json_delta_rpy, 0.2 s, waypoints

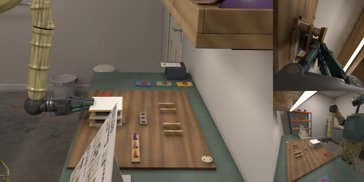R 725 -160 87, 100 -1 3, -3 0 100, 7. Base. Camera 867 -1416 660, 4 92 -38, 100 -4 2

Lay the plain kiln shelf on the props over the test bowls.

{"arm": {"position": {"x": 0.1, "y": -0.2, "z": -1.1}, "rotation": {"roll": 0.1, "pitch": 0.2, "yaw": 0.0}, "grip": 0.15}}
